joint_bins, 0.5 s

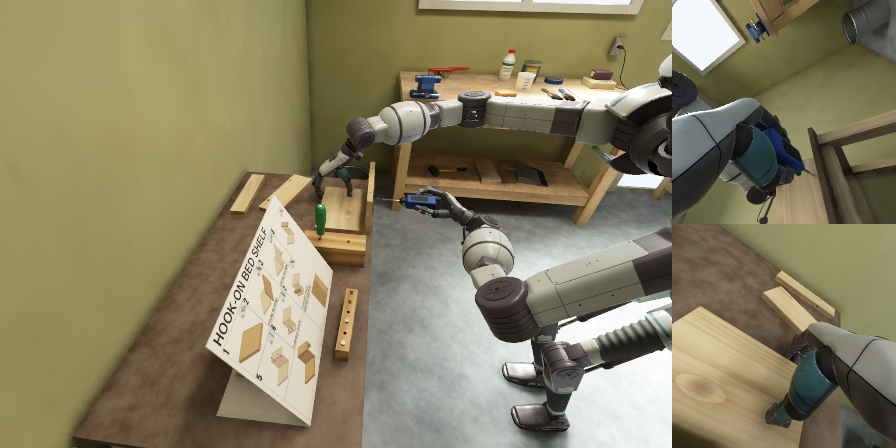R joints 111 39 -85 69 67 -60 35, 951 -270 28, -14 1 -99, 99 1 -14, 91, tips 21 2 154, 30 113 155, 6 113 154. L joints 88 10 -106 104 -52 -69 26, 629 -280 9, 100 0 2, 0 97 -25, 35, tips 17 -29 153, 32 -83 154, 7 -85 154. Torso joints 371. Base. Camera 812 788 727, 10 -78 -62, -99 -13 1

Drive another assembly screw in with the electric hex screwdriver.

130 128 129 129 129 126 128 151 128 131 128 128 120 129 128 123 127 130 129 128 141 132 121 119 43 129 127 127 128 128 128 128 128 128 129 128 128 128
